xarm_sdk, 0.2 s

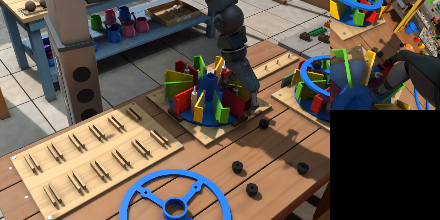R 254 -524 67, -10 26 -96, 32 -90 -28, 89, tips 16 -7 124, 21 98 127, 4 96 126. Base. Camera -264 -1157 680, 33 70 -64, 91 -42 0
arm.set_servo_cartesian([253.7, -523.9, 66.7, -163.6, 0.3, 19.6])
arm.set_gripper_position(785)
arm.move_thumb(15.7, -6.7, 124.4)
arm.move_index(21.0, 98.0, 126.6)
arm.move_middle(4.0, 95.9, 126.3)
base.move(0.0, 0.0, 0.0)

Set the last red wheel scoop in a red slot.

arm.set_servo_cartesian([253.7, -524.0, 66.6, -163.6, 0.3, 19.6])
arm.set_gripper_position(652)
arm.move_thumb(15.7, 5.3, 126.4)
arm.move_index(21.0, 93.0, 127.6)
arm.move_middle(4.1, 94.2, 126.0)
